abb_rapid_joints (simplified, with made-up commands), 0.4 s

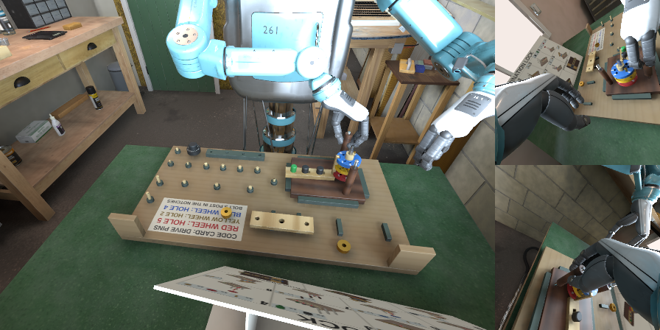R joints 72 1 -91 94 47 -52 30, 371 176 917, 2 7 -100, 35 93 7, 8, tips 15 36 124, 24 58 125, 6 59 125. L joints 34 47 -13 99 73 -82 -31, 492 312 971, 0 0 -100, -64 77 0, 28, tips 15 -25 125, 24 -68 126, 6 -68 125. Torso joints 343. Base. Camera 925 5 1306, -74 -12 -66, -14 99 -3
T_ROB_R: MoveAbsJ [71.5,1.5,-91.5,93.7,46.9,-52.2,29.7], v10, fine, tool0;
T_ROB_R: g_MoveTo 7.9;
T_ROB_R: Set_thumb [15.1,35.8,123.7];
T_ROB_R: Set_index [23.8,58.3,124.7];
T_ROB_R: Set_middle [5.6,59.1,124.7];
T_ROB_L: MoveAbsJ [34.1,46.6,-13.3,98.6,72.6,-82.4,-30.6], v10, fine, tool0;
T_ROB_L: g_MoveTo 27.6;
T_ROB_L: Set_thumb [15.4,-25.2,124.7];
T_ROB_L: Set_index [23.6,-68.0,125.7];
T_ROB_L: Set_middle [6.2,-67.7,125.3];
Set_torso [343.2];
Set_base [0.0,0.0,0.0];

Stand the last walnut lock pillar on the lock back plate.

T_ROB_R: MoveAbsJ [69.4,1.3,-93.0,91.5,44.9,-49.8,29.3], v60, fine, tool0;
T_ROB_R: g_MoveTo 0.0;
T_ROB_R: Set_thumb [16.1,49.8,118.6];
T_ROB_R: Set_index [22.4,51.0,122.2];
T_ROB_R: Set_middle [5.5,52.4,121.8];
T_ROB_L: MoveAbsJ [34.2,46.6,-13.3,98.5,72.6,-82.4,-30.7], v10, fine, tool0;
T_ROB_L: g_MoveTo 27.5;
T_ROB_L: Set_thumb [15.2,-25.3,124.7];
T_ROB_L: Set_index [23.6,-67.9,125.7];
T_ROB_L: Set_middle [6.2,-67.5,125.4];
Set_base [-0.1,-0.2,0.0];
